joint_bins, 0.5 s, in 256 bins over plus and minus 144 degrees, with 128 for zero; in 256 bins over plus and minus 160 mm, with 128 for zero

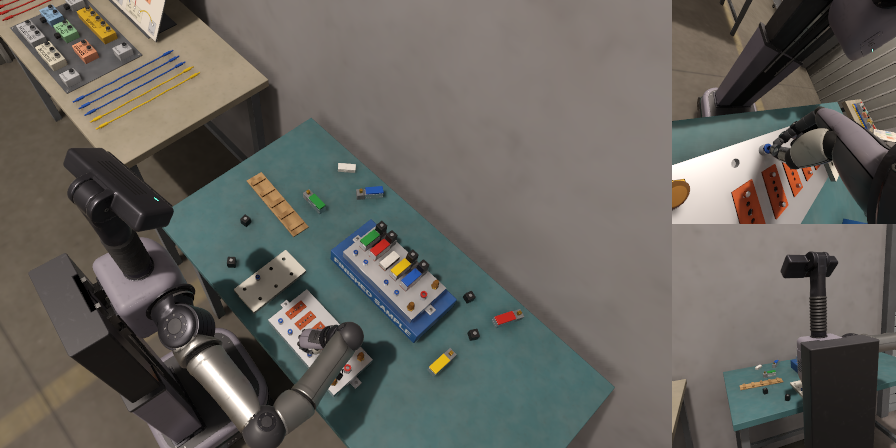R joints 113 90 54 110 -59 -89 -110, 307 -300 918, 0 0 -100, -58 81 0, 0, tips 13 35 103, 14 44 104, 5 37 61, -8 34 54. Torso joints 795. Base. Camera 65 -663 2323, 33 39 -86, 81 -59 4

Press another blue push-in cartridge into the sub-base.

127 128 127 128 128 129 127 0 128 128 128 128 128 128 128 128 127 128 129 127 128 128 128 128
